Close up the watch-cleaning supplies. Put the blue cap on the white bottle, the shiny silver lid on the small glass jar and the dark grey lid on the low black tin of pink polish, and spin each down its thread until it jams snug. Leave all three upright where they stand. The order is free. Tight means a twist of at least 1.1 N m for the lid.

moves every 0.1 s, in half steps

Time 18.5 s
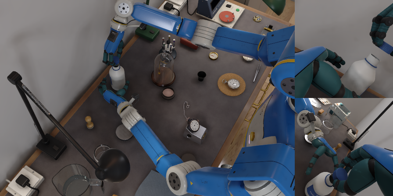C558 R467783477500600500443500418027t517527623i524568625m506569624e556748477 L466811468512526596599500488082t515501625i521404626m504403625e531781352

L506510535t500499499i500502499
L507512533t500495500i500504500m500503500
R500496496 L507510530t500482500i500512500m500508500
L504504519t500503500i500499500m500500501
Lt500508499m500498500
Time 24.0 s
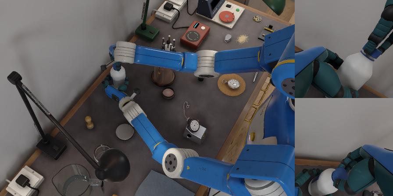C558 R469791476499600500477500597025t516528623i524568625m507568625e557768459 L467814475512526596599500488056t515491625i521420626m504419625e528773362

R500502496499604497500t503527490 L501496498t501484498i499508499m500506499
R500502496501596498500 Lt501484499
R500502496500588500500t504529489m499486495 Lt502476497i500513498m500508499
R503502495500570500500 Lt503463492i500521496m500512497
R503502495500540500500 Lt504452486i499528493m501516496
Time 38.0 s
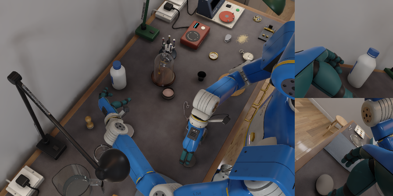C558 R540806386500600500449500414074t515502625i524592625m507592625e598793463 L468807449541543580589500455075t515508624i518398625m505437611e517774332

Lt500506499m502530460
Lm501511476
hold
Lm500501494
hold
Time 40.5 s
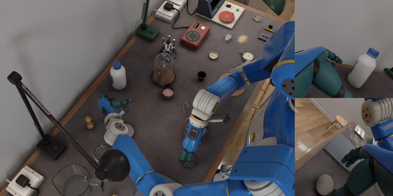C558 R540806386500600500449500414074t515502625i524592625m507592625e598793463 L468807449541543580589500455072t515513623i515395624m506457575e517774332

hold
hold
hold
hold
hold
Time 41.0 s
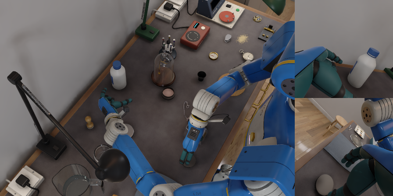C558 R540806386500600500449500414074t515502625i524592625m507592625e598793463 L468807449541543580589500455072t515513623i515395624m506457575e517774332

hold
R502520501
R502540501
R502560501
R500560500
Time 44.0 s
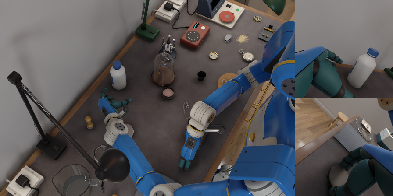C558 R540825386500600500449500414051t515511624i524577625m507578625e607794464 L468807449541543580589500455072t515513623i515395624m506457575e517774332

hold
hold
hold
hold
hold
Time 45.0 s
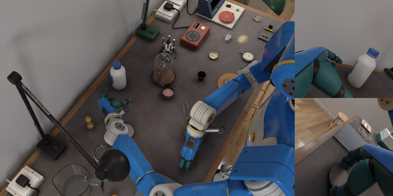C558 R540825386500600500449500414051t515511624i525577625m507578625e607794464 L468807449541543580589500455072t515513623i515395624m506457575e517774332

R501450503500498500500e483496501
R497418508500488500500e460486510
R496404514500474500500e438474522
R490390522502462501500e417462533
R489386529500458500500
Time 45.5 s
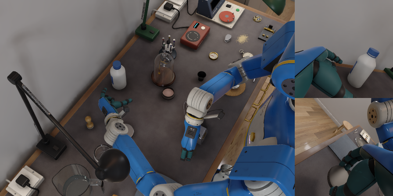C558 R538805389500600500465500406051t515511624i525577625m507577625e597790468 L468807449541543580589500455072t515513623i515395624m506457575e517774332

R482388543500454500500
R477402559500452500500
R468430579500452500500
R462460597501454498500e471450541
R457484608501456498500
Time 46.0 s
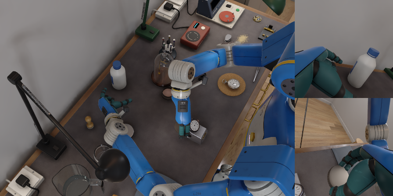C558 R531788406500600500502500400051t515511624i525577625m507577625e582777478 L468807449541543580589500455072t515513623i515395624m506457575e517774332

R456494610500456500500 L506498499t500498501i500501501
R455498611500458500500 L524502499501502498500
R456496610500458500500e476436542 L547506497503502499500t500497501i500503501
R457488608503458499500e470418547 L569510496504504498500
R459478602502460501500e466402550 L580512497504504498500t500496501i500504501
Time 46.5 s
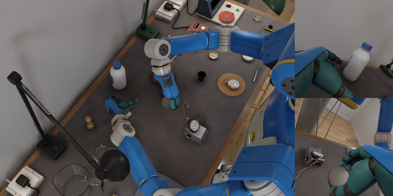C558 R520787432500600500536500407051t515511624i525577625m507577625e578764487 L477809449542542580589500453067t515509624i515398625m506457575e518775329

R467472581502468501500e469412537 L589514498504506498500t500495501i500507502m500500499
R476472560500476500500e477428525 L596514497506506499500t500496500i500504500m500500499
R487480532502486501500e484458511 L599516497506506499500t500493502i500509502
L599514497505506496500t500499500i500500499m500500501
L596514495505506496500t500493501i500506501m500500499
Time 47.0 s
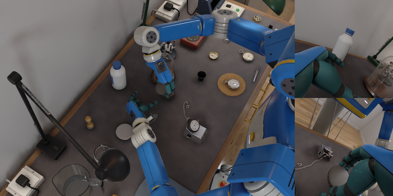C558 R516783443500600500549500413051t515511624i525577625m507577625e573750493 L499814449547538580586500450056t515502626i515406626m506457574e524781322

L592512497t500483501i500515501m500500497
L579512498504504498500t500502499i500497499m500500501
L562508499m500500502
L534504498
hold
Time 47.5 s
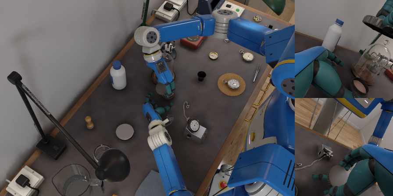C558 R516783443500600500549500413051t515511624i525577625m507577625e573750493 L513817449549536580585500448057t515502625i515404625m506457574e536790319

hold
L501498498
Lt500501500
hold
hold
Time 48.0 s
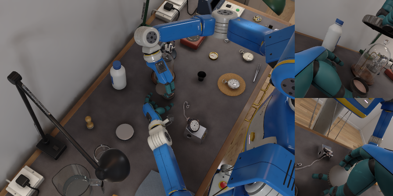C558 R516783443500600500549500413051t515511624i525577625m507577625e573750493 L513817449549536579585500448059t515504625i515403625m506457575e536790319

R502498497
L501496498
hold
hold
L512510515
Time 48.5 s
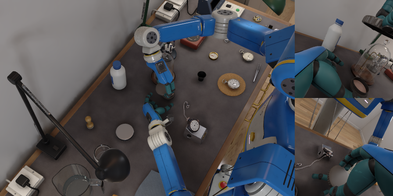C558 R516783443500600500549500413051t515511624i525577625m507577625e573750493 L513817449549536579585500448059t515504625i515403625m506457575e536790319

L521522530i500501500
L526528541t500499500
L523524538t500496500i500502500
L522522536t500492501i500510501m500500499
L523520531t500497500i500503500m500500499
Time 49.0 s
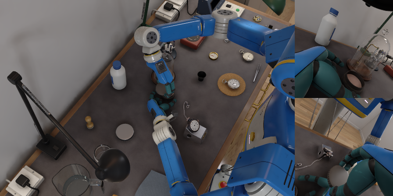C558 R516783443500600500549500413051t515511624i525577625m507577625e573750493 L518823458549536579585500448050t515499625i515410626m506457574e538791328

L519516529t500494501i500507501
L519514526t501482500i501518500m500500497
L511508516t500498500i500503500m500500501
Lt500491499i500507499m500500499
Lt499510499i499487499m500500502
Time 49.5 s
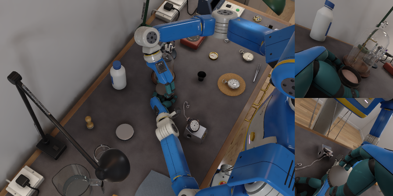C558 R516783443500600500549500413051t515511624i525577625m507577625e573750493 L521826462549536579585500448037t516489625i516419626m506457573e539791333

L502496497t499506499i499503500
Lt500489499i501517498m500500499
Lt502467495i504537492m500500497
Lt503454488i505542484m500500497
Lm500500497
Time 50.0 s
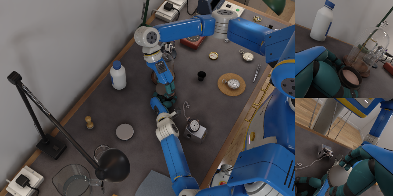C558 R516783443500600500549500413051t515511624i525577625m507577625e573750493 L521826462549536579585500448034t514490625i519424625m506457571e540792333

Lt505455487i504542483m500500497
Lm500500497
Lt506457488i503541484m500500497
Lt504462491i505536488m500500497
Lt502470494i505529492m500500497
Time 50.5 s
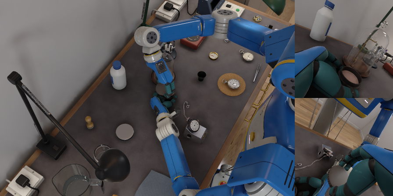C558 R516783443500600500549500413051t515511624i525577625m507577625e573750493 L521826462549536579585500448034t516490625i513424625m506456566e539792333

Lt501478497i504521496m500500497
L501498498t500484498i503515498
Lt500487499i502512498m500499498
Rt503522497i497487498m500491498 Lt500485498i502515497
Lt501476497i503523495m500499500
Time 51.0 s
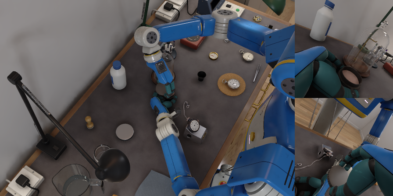C558 R516783443500600500549500413051t516511625i524577625m507577625e573750493 L521826462549536579585500448036t516491624i515423625m506455563e539792333

Lt502463492i504535489
L500496496t503455488i505541484
Lt503454487i506543483
L499494487t503456488i506541485m500500499
Rt500522497i499487498 L493490470t503459489i504539486
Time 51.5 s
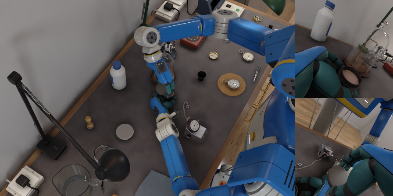C558 R516783443500600500549500413051t516511625i523577625m507577625e573750493 L521826461549536579585500448035t514489624i517424625m506455563e539792333

R501508491 L486490451t504463491i503535488
R497528482 L483490437t505469494i502531491
R497546472 L482494432t505473496i500527493
R494556468 L481496429t505475496i499525494
R494560468 L480496428t504477497i501523495
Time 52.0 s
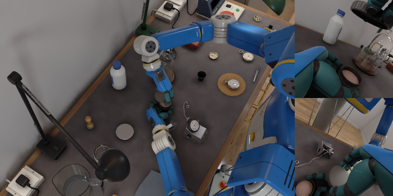C558 R515791439500600500549500413051t515511625i523577626m507577625e573754490 L517825448549536579585500448035t516490624i515424625m506455562e535789320

R493560467 L481494429t502478497i502521495
R493558470 L484496435t501477497i503523495
R494554472 L488498448t501471495i503528493
R497540479 L491500461t502466493i505533490
L494502468500502500500t502464492i505535489
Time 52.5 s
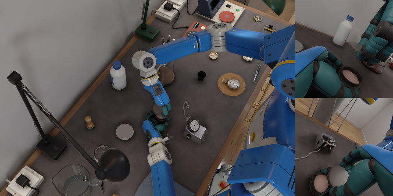C558 R513805432500600500549500413051t515511625i523577626m507577625e571760485 L512826434549536580585500448035t516490624i516424625m506455562e523778309

L496502476
R503498499 L498500485
hold
Lt503466493i503533490
Lt502468494i502531491
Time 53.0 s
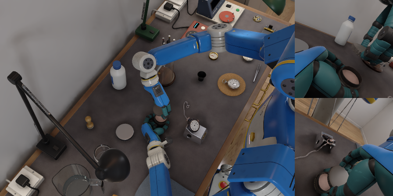C558 R513805432500600500549500413051t515511625i523577626m507577625e571760485 L512826431549536579585500447035t516490624i517424626m506455562e519774308

Lt503469494i502530491
Lt502470495i502529492
L503496502t502472495i503527493
Lt502473496i503526494
Lt501474496i503525494
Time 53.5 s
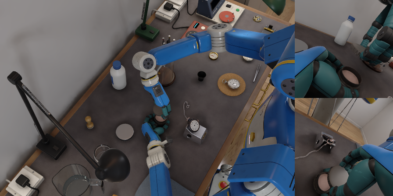C558 R513805432500600500549500413051t515511625i523577626m507577625e571760485 L512826431549536579585500447035t516490624i514424625m506455562e520774308

Lt501475496i503524494
hold
Lt501473496i504526494
R503500499 Lt501470495i504529492
R503516499 Li504530492
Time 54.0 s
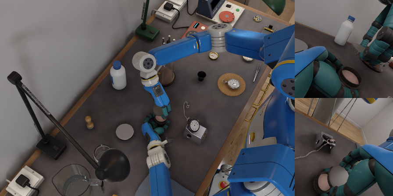C558 R513806432500600500549500413051t515511625i523577626m507577625e571760485 L512826432549536579585500447035t516490624i514424625m506455562e520774308

R506536499 Lt501468494
R507550500 Lt501469494
R507550500
R504542500 Li505529492
R506532499 Lt501470495
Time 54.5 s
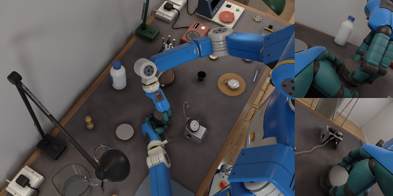C558 R514817432500600500549500413051t515511625i523577626m507577625e573764483 L512826432549536579585500447035t515490624i515424625m506455562e520774308

R503524499
R503518499
R501510498
hold
hold
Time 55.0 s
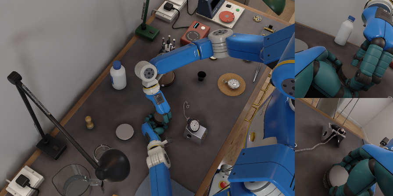C558 R514820432500600500549500413051t515511625i524577626m507577625e573766483 L512826431549536579585500447035t515490624i515424625m506455562e520774308

R501502498500538500500t501526495i499486497m500489497
R501502498500578500500t502539490i498479495m499483495e560516529
R501502498500604500500t502541489i498478495m499482495
R500502500499608502500t503540490i497479495m499483495
R500502500499610502500t504538491i497480496
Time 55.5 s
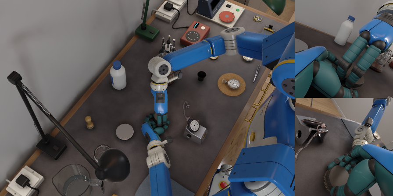C558 R514820432500600501487501401050t513512624i524576625m507577625e586769488 L512826431549536579585500447035t514490624i515424625m506455562e519773308

R500502500499610502500t504533493i498483496m499486496
R499502502497610501500t504528495i498485497m499488497
R500502500497610501500t504524496i498487497m500490498e569542485
R500502500499610502500t504521497i498489498m500492498 Lt503470495
R502502501500610500500t503520497
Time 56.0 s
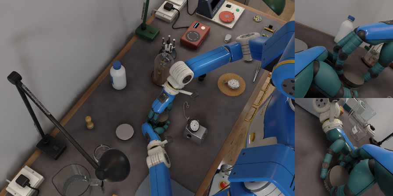C558 R514820432500600500421500439051t514511624i524576625m507577625e603777488 L512826432549536579585500447035t514490624i515424625m506455562e519774308

R502502501500610500500t503522497i499488498m500491498 L501498498
R502502501500610500500t504529495i498485497m500488497
R502502501502610501500t504533493i498482496m499486496
R502502501502610501500t504534493m499485496
R502502501500610500500
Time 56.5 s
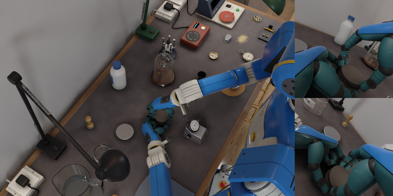C558 R514820432500600500405500530050t514511624i524576625m506577625e608793467 L512826432549536579585500447035t514490624i515424625m506455562e519774308

R503502502500610500500t505533493
R503502502500610500500
R504502500502604501500t505531494i498483497m500487497
R506502499503572499500 Lt503469494
Rt504529495i498484497
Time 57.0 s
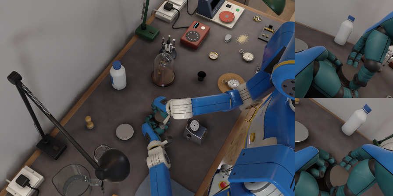C558 R514820433500600500450500586050t514512624i524577625m507578625e600799443 L512826431549536579585500447035t515490624i515424625m506455562e519774308

Rt504527495i498484497m499487497
R504502500500502500500t504526496i498485497m499488497
hold
Rt502513499i499492499m500494499
Rt499500500i501500500m501500500
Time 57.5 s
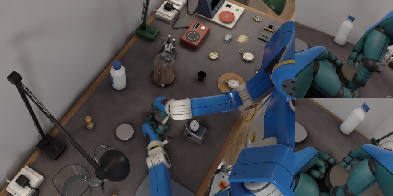C558 R514820433500600500451500587051t515511624i524577625m506578625e599799442 L512826431549536579585500447035t515490624i515424625m506455562e519774308

Rt500498500i500502500m500502500
Rt500496500i500504500m500504500
Rt500490500i499511500m500510500
Rt500490500i499511500m500510500
Rt500490500i500507500m500506500
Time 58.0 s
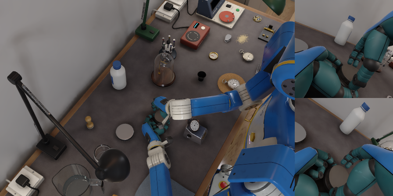C558 R514820433500600500451500587063t515509624i524588626m507588625e599799442 L512826431549536579585500447036t515490624i515424625m506455562e520774308

Rt500490500i500501500
Rt500489500 L502496501500500500500t504468494i503530491
Rt500489499
R503498495500478500500t500488499
R506488494500442500500
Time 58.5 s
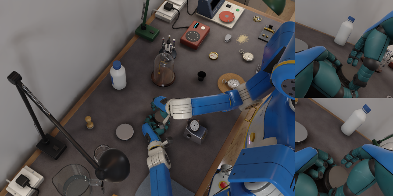C558 R513820433500600500445500583066t516508625i524589626m507589625e600799443 L512826431549536580585500447036t515490624i514424625m506455562e519774308

R508486495500410500500t500487499e539486591
R508488498500394500500
R503494502500392500500t499500500
R502496501498392499500t500507500 L502498501t502469494i505529492
R500496500498392499500t500508500
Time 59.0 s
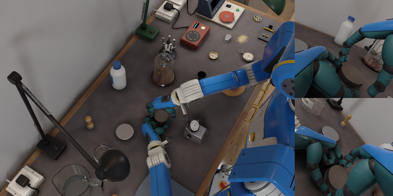C558 R514819433501600501401500515073t515501624i524588626m507589625e608794466 L512826431549536579585500447036t516490624i514424625m506455562e520774308

R501496498498392499500
R500496500499392502500
R502496501497392501500
R500496500497392501500
R500496500498392499500 Lt501469495
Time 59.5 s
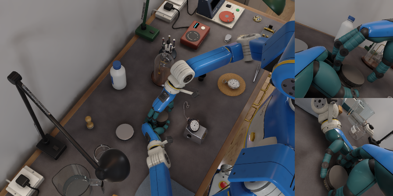C558 R514819432500600501425501434069t515504624i524588626m507589625e604777487 L512826432549536579585500447035t516490624i515424625m506455562e519774308

R498498499498392499500
R500502500498394499500e424466504
R499504497497414501500
R502506497499450502500
Rt500513500i500489500m500488500
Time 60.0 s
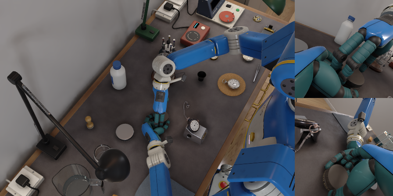C558 R514820432500600500480500402068t515505624i524588626m506588625e590770490 L512826432549536579585500447036t515490624i515424625m506455562e520774308

Rm500488500
Ri500490499m500494500
Rt500510499i500499499m500497499
Rt502527495i499491499m500490497
R501498498t503542488i498483497m499482494
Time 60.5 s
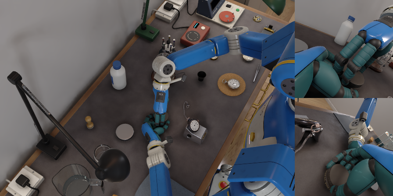C558 R514820433500600500480500402051t515514624i524580625m506580625e590770490 L512826431549536579585500447036t515490624i515424625m506455562e520774308

R501498498500516500500i498481497m499481494
R501500498500546500500t504544485i498477495m499477493 Lt502468494i503530492
R501500498500574500500
R503500499500586500500t504541487i498479496m500479494
R503500499500588500500t504536490i498483497m500482495
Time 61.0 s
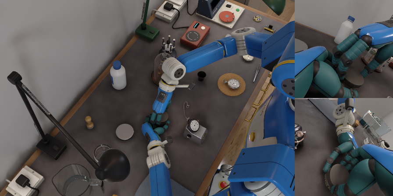C558 R514820433500600500439501421049t514515624i524579625m506579625e598772490 L512826431549536579585500447035t514490624i514424625m506455562e519774308

R501500498499588502500t503529493i498486498m500485497 Lt503470495i504528493
R501500498499588502500t503521496i498490499m500489498e546554458 Lt503472495i504527493
R501502498500588500500t502513498i499494500m501493499 Lt503473496i504526494
R500502500500578500500t502516498i499493500m501492499 Li504525494
R502500501502564501500t503523496i499489499m500488498
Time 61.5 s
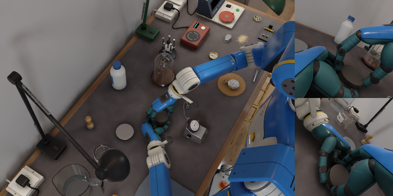C558 R514821432500600499403500476051t514513624i524579625m507579625e608783482 L512826431549536579585500447036t515490624i515424625m506455562e519773308

R502500501502548501500t505535492i498484498m499483496 Lt502472495i503526493
R502502501503542499500t506543487i498480496m499479494 Lt502471495i503528492
R502502501501542498500 Lt503469494i504530491
R502502501501542498500 Lt504468494i505531491
R502500501500542500500t509539488i497482496m499480494
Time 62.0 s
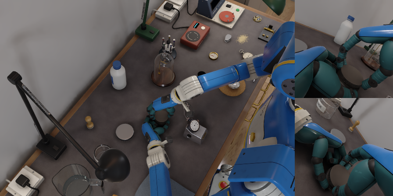C558 R514821432500600500400500509049t510514624i525578625m507579625e610791472 L512826432550536579585500447035t514490624i515423626m506455562e519773308

R502500501500542500500t510533492i497486498m499484496 Lt504469494i504530491
R502502501501542498500t511525495i497491498m499488497
R502502501501542498500t511518498i497494500m499491499
R502502501503542499500t511512499i498497500m499494499 Lt505467494i503533490
R503502499501542498500t513516498i498495499m499492498 Li503534490
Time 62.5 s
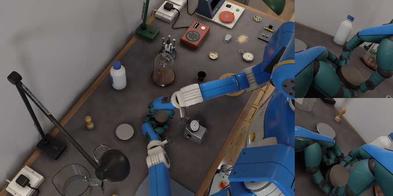C558 R514821432499600500408500540051t512513624i524578625m507580626e609795462 L512826432550536579584500446035t513489624i516423626m506455562e518772308

R503502499501544498500t514522497i498492499m499489498 Lt506466493
R502500501501544498500t509532493i498488498m499483496 Lt505467493i503533490
R503500502502536501500t507543486i497482496m498477493 Lt506468494i503532491
Rt507543485i497482496m498476492 Lt506469494i503531491
R504502505501510498500t508542486m498475492 Lt506470495i502530491
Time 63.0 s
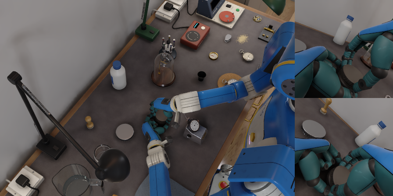C558 R514821432499600500421499561047t517516624i523576625m506580625e606798453 L512826432550536579584500446034t513489624i517424626m506455562e518772309

R502502504t509539488i498484497m499476493 Lt506471495
Rt503533491i499486498m500481495 Li502526493
Rt502522496i499491499m501487498 Lt506477497i503521495
Rt501508499i499497499m500495499 Lt505480498i502518496
Rt500499500i500501500m500501500 Lt505482498i502516497
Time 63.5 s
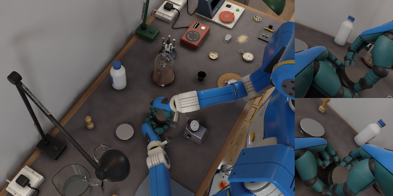C558 R514821433500600500422500562050t518514624i523578625m505581626e605798453 L512826431549536579585500447034t514490624i515426625m506455562e519773308

Rt501498500i500503500m499503500
Rt501496500i500504500m499504500 Lt504480498i502517497
Rt500487500i500513500m500512500 Lt504477497i502521495
Rt499487500i500514500m501510500 Lt504476497i503522495
Rt498490500i501509500m501503500
